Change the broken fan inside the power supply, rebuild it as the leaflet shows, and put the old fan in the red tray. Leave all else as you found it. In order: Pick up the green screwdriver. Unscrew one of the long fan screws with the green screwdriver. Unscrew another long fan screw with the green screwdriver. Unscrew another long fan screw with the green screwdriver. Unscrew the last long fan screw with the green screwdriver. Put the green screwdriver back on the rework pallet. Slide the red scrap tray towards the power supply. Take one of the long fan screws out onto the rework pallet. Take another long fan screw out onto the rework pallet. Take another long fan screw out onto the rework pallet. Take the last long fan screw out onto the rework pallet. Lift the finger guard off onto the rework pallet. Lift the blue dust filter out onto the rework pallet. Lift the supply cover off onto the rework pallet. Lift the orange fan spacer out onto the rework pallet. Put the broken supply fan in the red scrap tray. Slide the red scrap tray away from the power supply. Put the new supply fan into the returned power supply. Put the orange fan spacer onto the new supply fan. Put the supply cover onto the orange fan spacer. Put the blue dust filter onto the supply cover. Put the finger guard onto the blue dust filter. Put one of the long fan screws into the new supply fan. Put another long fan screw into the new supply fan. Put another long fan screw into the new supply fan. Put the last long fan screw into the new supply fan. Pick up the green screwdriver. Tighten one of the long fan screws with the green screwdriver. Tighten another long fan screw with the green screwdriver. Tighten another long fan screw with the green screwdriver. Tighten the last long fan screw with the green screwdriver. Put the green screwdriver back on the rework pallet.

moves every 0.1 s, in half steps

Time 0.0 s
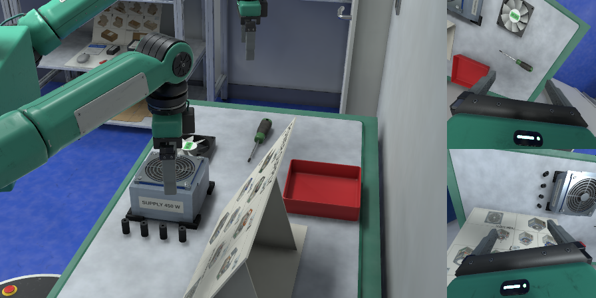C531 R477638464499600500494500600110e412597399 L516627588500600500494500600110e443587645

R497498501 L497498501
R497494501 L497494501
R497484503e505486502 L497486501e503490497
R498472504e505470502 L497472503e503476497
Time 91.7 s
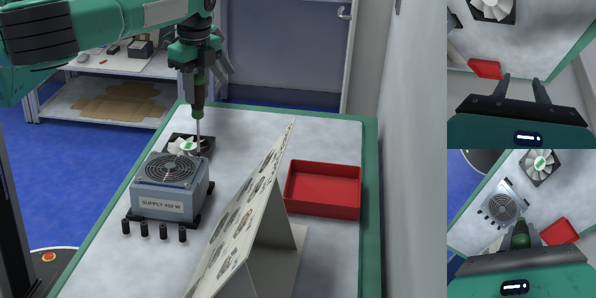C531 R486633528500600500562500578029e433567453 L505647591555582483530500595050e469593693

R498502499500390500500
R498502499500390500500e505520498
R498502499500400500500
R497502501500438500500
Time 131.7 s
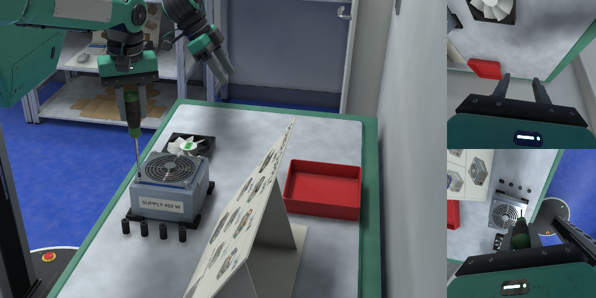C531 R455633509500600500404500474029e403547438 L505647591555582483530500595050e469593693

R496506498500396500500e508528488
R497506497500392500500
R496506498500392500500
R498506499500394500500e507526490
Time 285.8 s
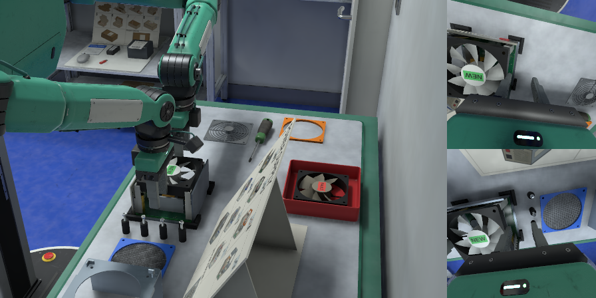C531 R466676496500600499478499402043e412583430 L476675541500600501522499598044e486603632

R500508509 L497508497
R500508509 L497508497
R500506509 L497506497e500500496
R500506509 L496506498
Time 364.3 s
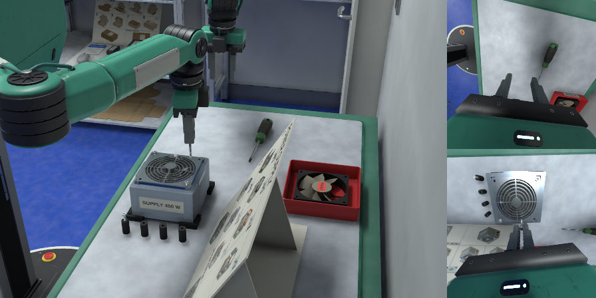C531 R483653520500600500496500600008e430593443 L501648593500600500598500478042e475591683

R518500543500410500500
R514508537500422500500
R505522522498454499500
R501532507499484497500
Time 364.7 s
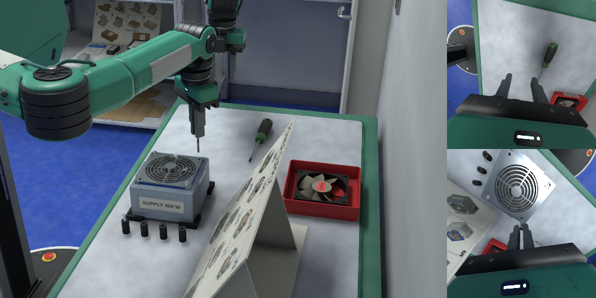C531 R486655528500600500445500583008e436595450 L501648593500600500598500478042e475591683

R498522499501496498500
hold
hold
hold
hold
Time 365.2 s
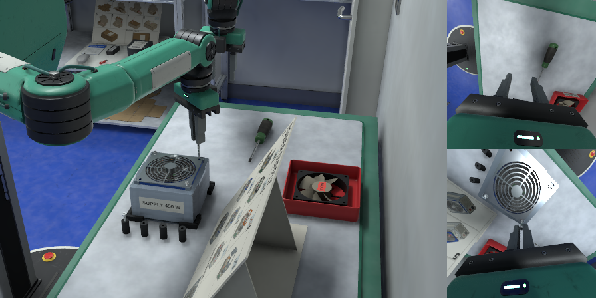C531 R486658528501600500443500582008e436597450 L501648593500600500598500478042e475591683

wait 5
R496500498
hold
hold
hold
hold
R500498500
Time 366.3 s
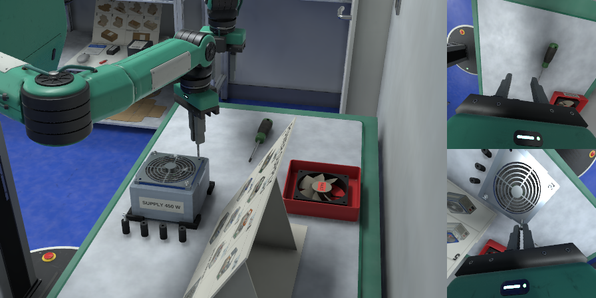C531 R486658527501600500443500582008e435597450 L501648593500600500598500478042e475591683

R500500500
R498502499
R498502499
R498502499
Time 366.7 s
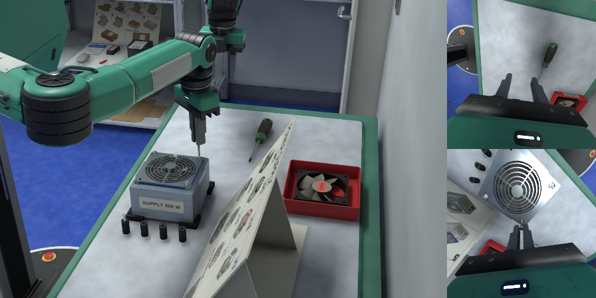C531 R487659527501600500443500582008e435597450 L501648593500600500598500478042e475591683

R498504499
R497504501
R497502501
R498502499
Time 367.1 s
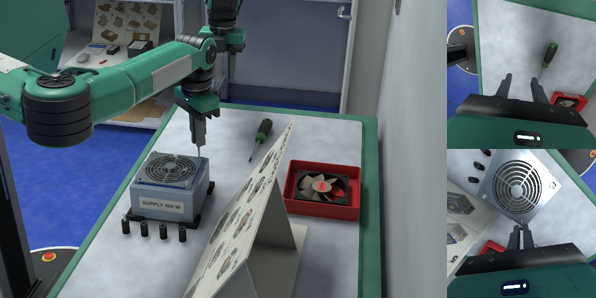C531 R487660527501600500443500582008e436597450 L501648593500600500598500478042e475591683

R498504499
R498508499
R498510499
R497510501
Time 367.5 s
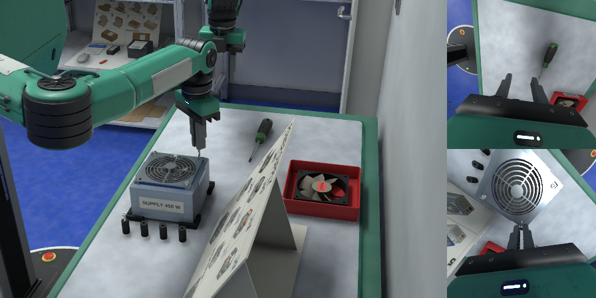C531 R487662527501600500443500582008e436598450 L501648593500600500598500478042e475591683

R497508501
R498508499e503498503
R496510498
R496508500
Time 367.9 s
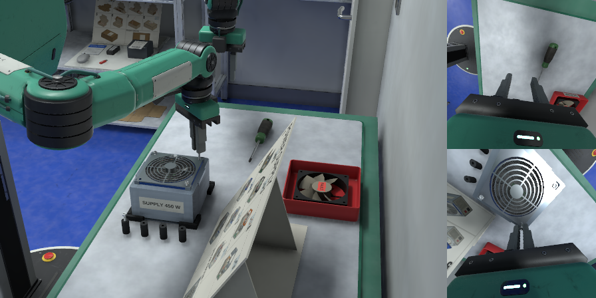C531 R487664527501600500443500582008e436598450 L501648593500600500598500478042e475591683

R498510499
R498510499
R497510501
R497508501
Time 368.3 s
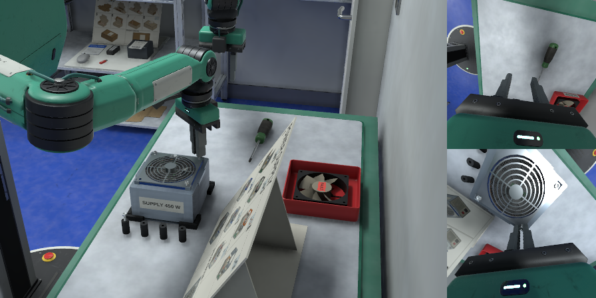C531 R487667527501600500443500582008e436600450 L501648593500600500598500478042e475591683

R498508499
R498508499
R498508499
R498510499
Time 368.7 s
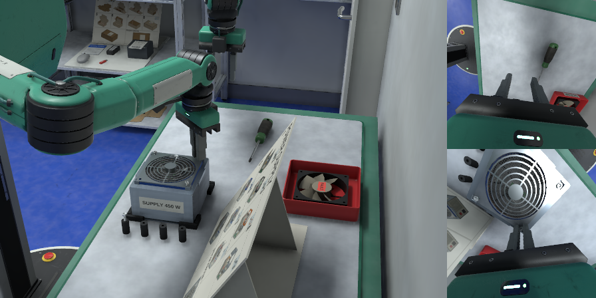C531 R487669527501600500443500582008e436601450 L501648593500600500598500478042e475591683

R498508499
R498498499500500500500
hold
hold
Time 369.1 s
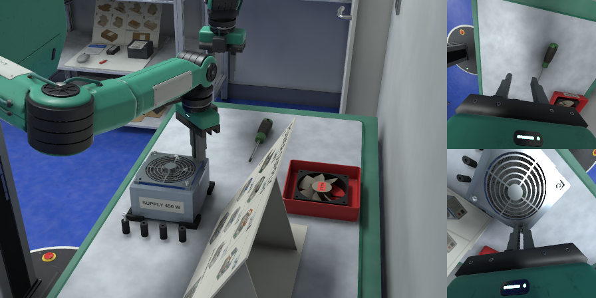C531 R486669528500600501443500582008e436602450 L501648593500600500598500478042e475591683

hold
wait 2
R499500497500546500500
R499500497500592500500
R499500497500608500500
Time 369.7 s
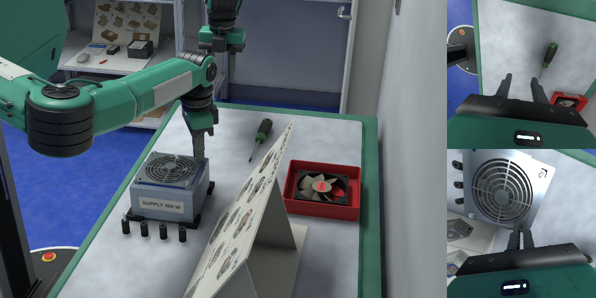C531 R486669528500600500474500597008e436602450 L501648593500600500598500478042e475591683

R499500497500608500500
R499500497500608500500
R499500497501610498500
R500500496501610498500e501506503
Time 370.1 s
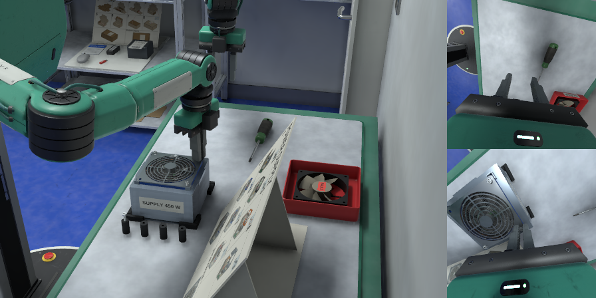C531 R486670528501600500562500579008e436604451 L501648593500600500598500478042e475591683

R500500496500610500500
R498500495500610500500
R498500495499608497500
R498500495498608499500
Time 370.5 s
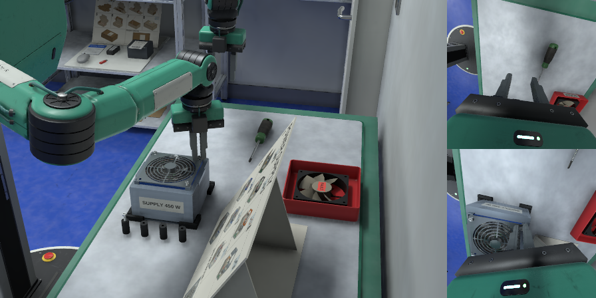C531 R487670528500600499598500518008e436606451 L501648593500600500598500478042e475591683

R498500495500610500500e503502503
R498500495500612500500
R498500495500610500500
R498500495498610499500
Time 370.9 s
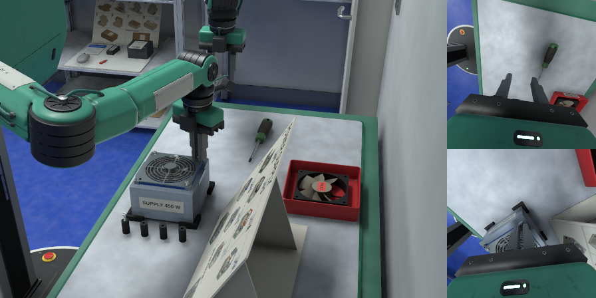C531 R487670528499600499573500432008e436607451 L501648593500600500598500478042e475591683

R497500497498610499500
R495500496500610500500
R495500496500612500500
R495500496500608500500
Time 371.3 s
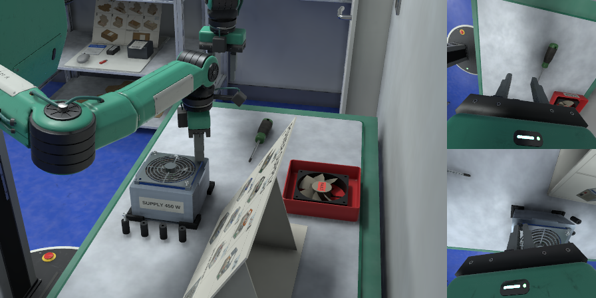C531 R487670528499600500498499400008e435610451 L501648593500600500598500478042e475591683

R495500496500608500500
R497500497500610500500
R497500497500610500500e499510502
R497500497500610500500
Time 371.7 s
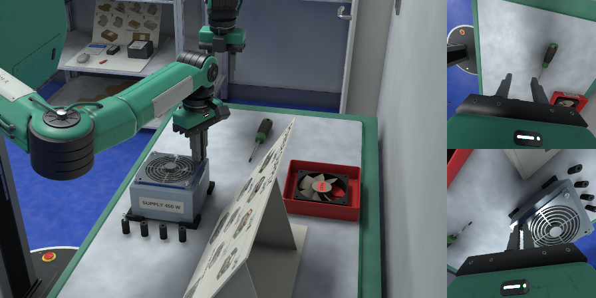C531 R487670528499600500432500426008e435613451 L501648593500600500598500478042e475591683

R497500497500608500500
R497500497500608500500
R497500497500602500500e499510502
R497500497500562500500
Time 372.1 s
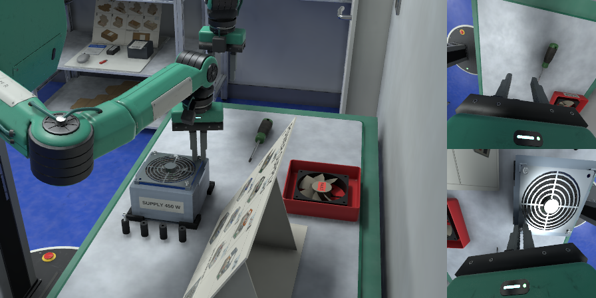C531 R487670528500600500400500503008e434615451 L501648593500600500598500478042e475591683

R497500497500522500500
hold
hold
R497500497500500500510
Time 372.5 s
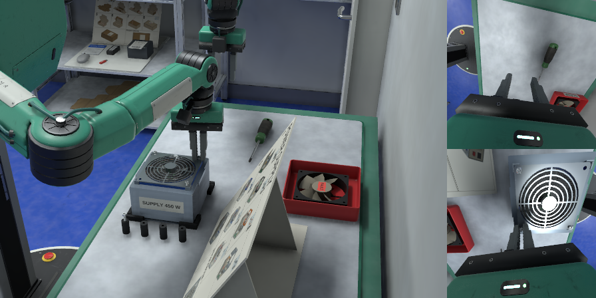C531 R487670528500600501400500508008e434616451 L501648593500600500598500478042e475591683

hold
hold
hold
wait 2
R497494501
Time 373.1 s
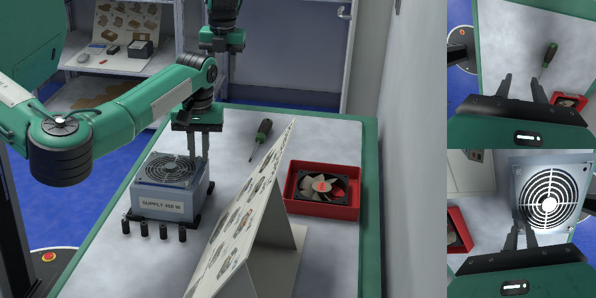C531 R486670527500600500400500508018e434616451 L501648593500600500597500478042e475591683

R496476500500498500500
R494458495500490500500
R478468481500460500500
R461486465498430499500
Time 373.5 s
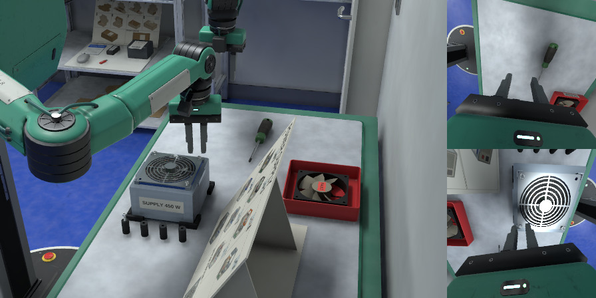C531 R485664526500600500400500494018e433613448 L501648593500600500598500478042e475591683

R452496456498414499500
R451500454499408502500
R451502454499408502500
R452500456500408500500
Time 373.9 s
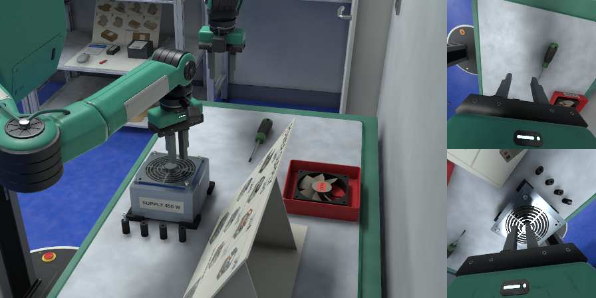C531 R474664516499600500427499432018e423611439 L501648593500600500598500478042e475591683

R452500456500408500500e454486462
R450500455497408501500e452484461
R451500454498408499500e448486464
R453500454500408500500
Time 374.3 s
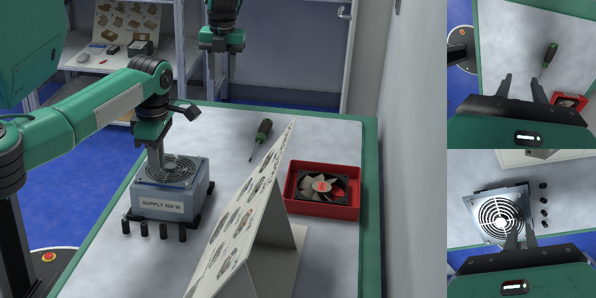C531 R464664506500600499488499401018e411607430 L501648593500600500598500478042e475591683

R453500454499406502500
R452502456499408502503
R452500456500410500500
R453504459500412500500
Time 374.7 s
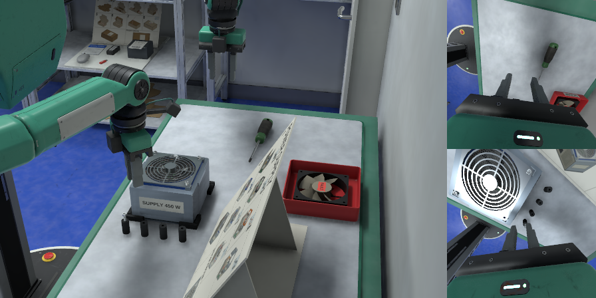C531 R453665496500600500556500417021e397606422 L501648592500600500598500478042e475591683

R464524468500432500500
R478544481499458502500e475506491
R488550492499480502500
R496544498
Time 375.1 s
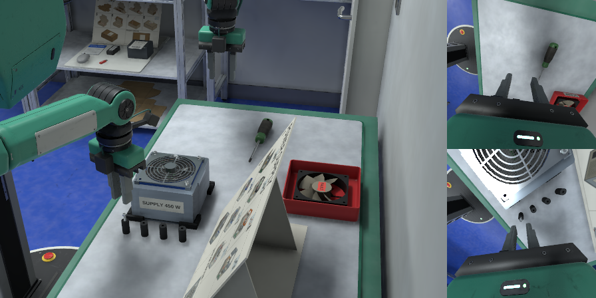C531 R448673491500600500581500442021e390607420 L501648592500600500598500478042e475591683

R498526499
hold
hold
hold
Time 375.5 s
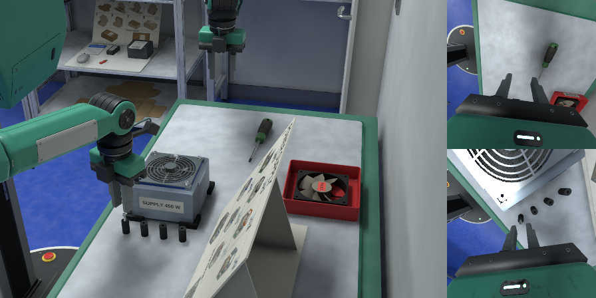C531 R448676491499600500581500442021e390608420 L501648592500600500598500478042e475591683

hold
R499498502
hold
R498498504
R500498504
hold
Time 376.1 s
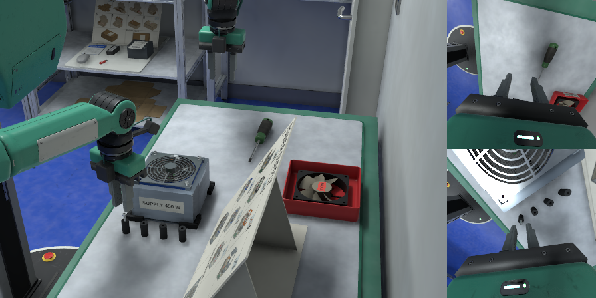C531 R448676491500600500581500442021e390608420 L501648592500600500598500478042e475591683

hold
hold
R497510503
R498522505500498500497
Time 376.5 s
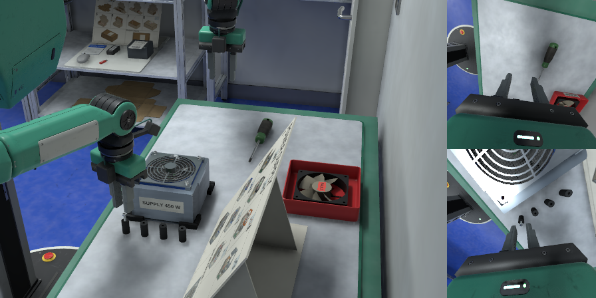C531 R448678491500600500582500442020e390609420 L501648592500600500598500478042e475591683

R498526504
R497522501
R497512501
hold
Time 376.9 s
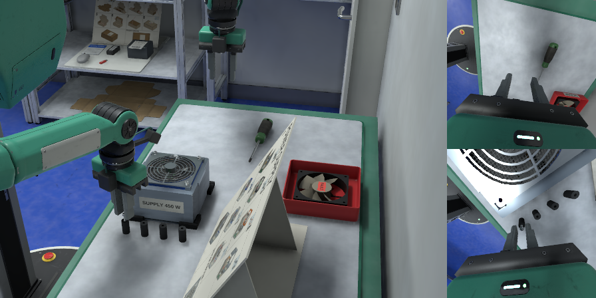C531 R448682492499600500582500443018e391611420 L501648592500600500598500478042e475591683

hold
R499498502499500497482
hold
R497498501500500500500
hold
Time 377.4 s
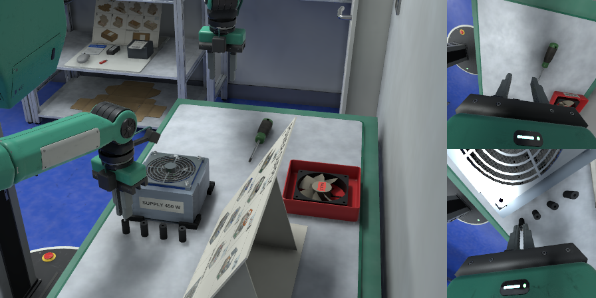C531 R448682492500600499582499443008e391611420 L501648592500600500598500478042e475591683

hold
hold
R497474501
R497448501
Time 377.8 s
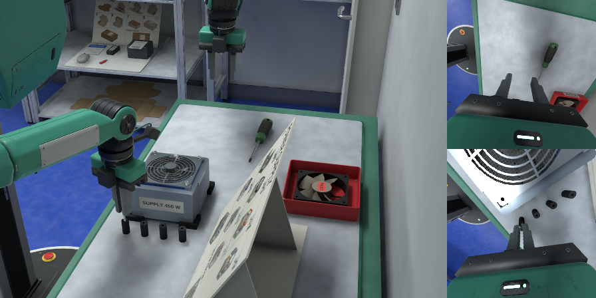C531 R448678492500600500582500443008e391610420 L501648592500600500598500478042e475591683

R497430501
R498426504500494500500
R501438507499468502500e514470502
R505458513499440502500
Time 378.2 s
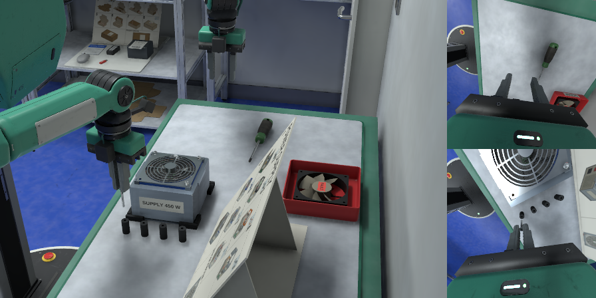C531 R448666492500600499588500452008e391604420 L501648592500600500598500478042e475591683

R507472519500418500500
R507480519498408499500
R505484518498404499500
R504486520499402502500
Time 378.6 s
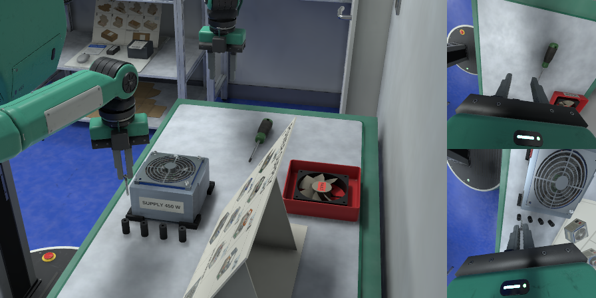C531 R450661496501600499599500517008e395603421 L501648592500600500598500478042e475591683

R506486520499402502500e526486510
R506484520500402500500
R506484520500402500500
R506484520500402500500
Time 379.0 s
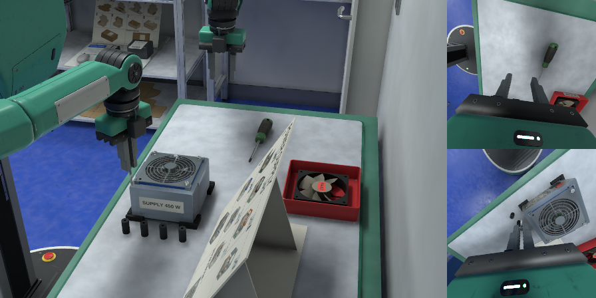C531 R452657501500600500553500585008e400600423 L501648592500600500598500478042e475591683

R507484519498402499500
R507484519498402499500
R506486520499402502500e527490514
R504486520499404502500e525486513
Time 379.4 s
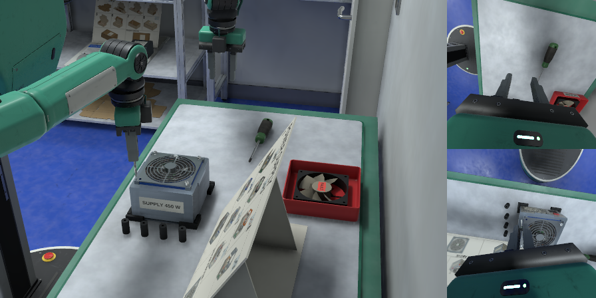C531 R453655504500600500490500600008e405599425 L501648592500600500598500478042e475591683

R505490518498410499500
R504498515498424499500
R503516508500454500500
R499530502
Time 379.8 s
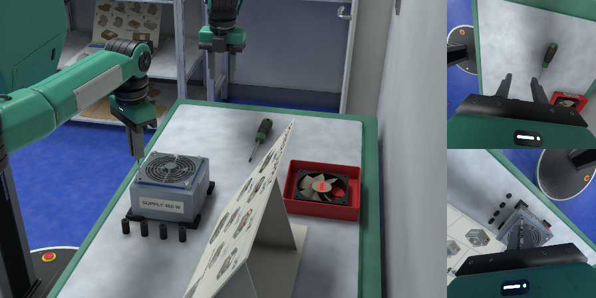C531 R455656507500600500439500579008e409599427 L501648593500600500598500478042e475591683

R497522501
R497506501500500500500
R497500501
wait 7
R498498499
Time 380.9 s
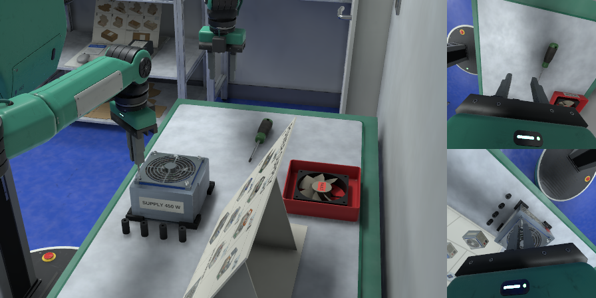C531 R455658507500600500439500579008e409600427 L501648593500600500598500478042e475591683

hold
hold
R497498501
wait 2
R498500504
R498502504
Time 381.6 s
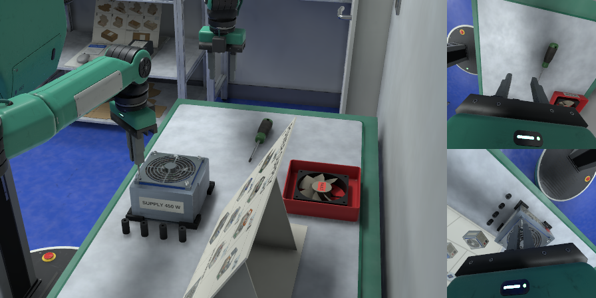C531 R455658507500600500439500579008e409601427 L501648592500600500598500478042e475591683

R499504502
hold
R497502501
R497504501
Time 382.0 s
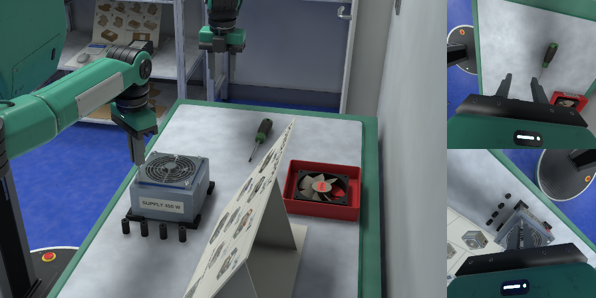C531 R455659508500600500439500579008e409601427 L501648592500600500598500478042e475591683

R497504501
R498502499
R498502499
R497506501
